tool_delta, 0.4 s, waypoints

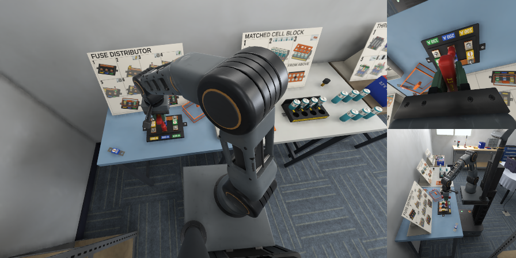R -142 513 358, 0 100 -1, -100 0 -4, 20. Base. Head -4 60. Camera 649, 0 87 50, 100 0 0

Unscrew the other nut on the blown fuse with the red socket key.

R500499493500500442482 B500500500 E501500
